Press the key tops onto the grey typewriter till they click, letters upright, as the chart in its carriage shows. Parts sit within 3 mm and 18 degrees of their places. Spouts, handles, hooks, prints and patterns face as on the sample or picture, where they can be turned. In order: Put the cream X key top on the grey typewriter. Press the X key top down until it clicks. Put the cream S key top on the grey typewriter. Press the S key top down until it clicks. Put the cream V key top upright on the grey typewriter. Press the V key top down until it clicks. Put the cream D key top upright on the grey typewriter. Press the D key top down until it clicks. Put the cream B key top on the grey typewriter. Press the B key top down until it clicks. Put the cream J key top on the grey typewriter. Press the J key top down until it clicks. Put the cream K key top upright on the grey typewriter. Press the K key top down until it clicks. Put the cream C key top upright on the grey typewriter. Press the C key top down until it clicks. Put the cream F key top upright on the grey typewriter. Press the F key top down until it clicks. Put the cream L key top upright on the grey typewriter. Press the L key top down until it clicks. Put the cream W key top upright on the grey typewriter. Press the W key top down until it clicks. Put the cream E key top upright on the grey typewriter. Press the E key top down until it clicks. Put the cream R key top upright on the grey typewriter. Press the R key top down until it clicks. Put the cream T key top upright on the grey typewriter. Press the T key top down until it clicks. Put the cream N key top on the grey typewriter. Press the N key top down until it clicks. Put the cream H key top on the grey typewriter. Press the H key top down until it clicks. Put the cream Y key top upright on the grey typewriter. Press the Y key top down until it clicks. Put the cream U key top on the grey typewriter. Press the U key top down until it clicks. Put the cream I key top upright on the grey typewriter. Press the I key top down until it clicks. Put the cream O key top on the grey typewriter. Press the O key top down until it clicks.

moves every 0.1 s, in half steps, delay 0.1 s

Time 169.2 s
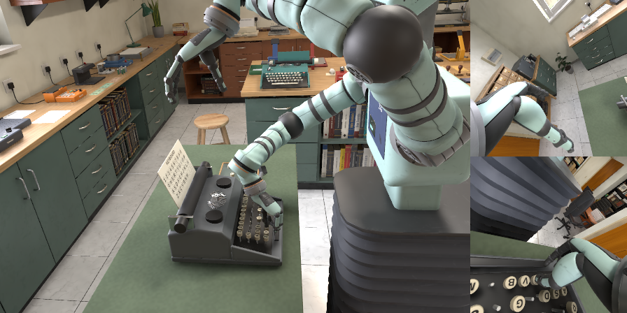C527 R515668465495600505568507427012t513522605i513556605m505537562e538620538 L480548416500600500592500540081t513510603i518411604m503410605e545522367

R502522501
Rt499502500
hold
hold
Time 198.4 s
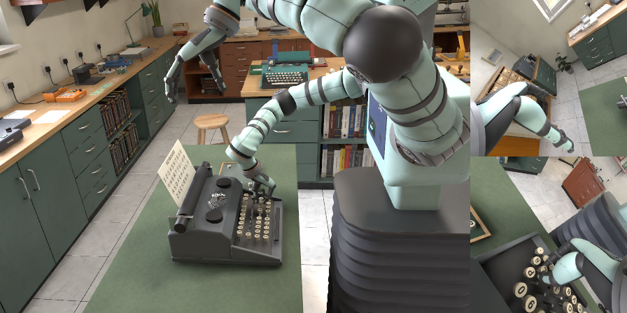C527 R509667498478597498597523507004t513527605i513550606m505537557e535604553 L480548416500600500592500540081t513510603i518411604m503410605e545522367

Rt500499500i500501500
Rt500499500
Rt500498500i500502500
Rt500498500i500502500
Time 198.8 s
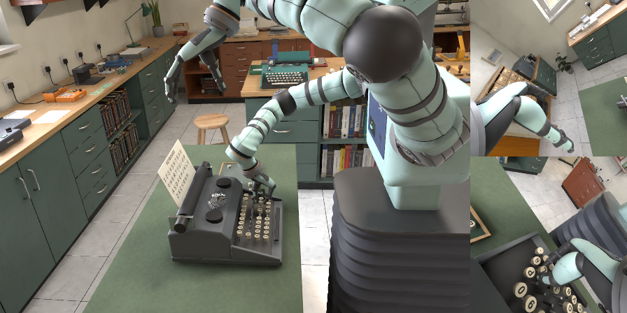C527 R509667498478597498597523507006t513525605i513552606m505537557e535604553 L480548416500600500592500540081t513510603i518411604m503410605e545522367

Rt500497500i499503500
Rt500499499m500500502
Ri500501499m500499503
Rm500499503
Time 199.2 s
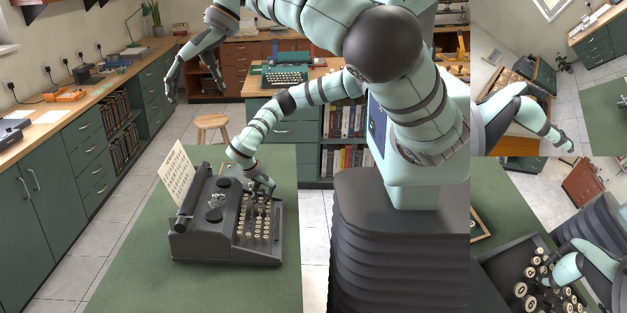C527 R509667498478597498597523507009t513524604i513555606m505536558e535604553 L480548416500600500592500540081t513510603i518411604m503410605e545522367

Rm500500503
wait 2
Rm500501502
R504494502
R504482500501500498500
